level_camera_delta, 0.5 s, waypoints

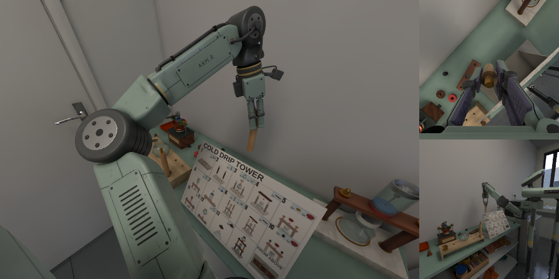R 149 213 410, 28 96 1, 3 1 -100, 23. Base. Camera 1347, 0 57 82, 100 0 0

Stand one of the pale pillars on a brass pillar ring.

R605470435499519497488 B500500500
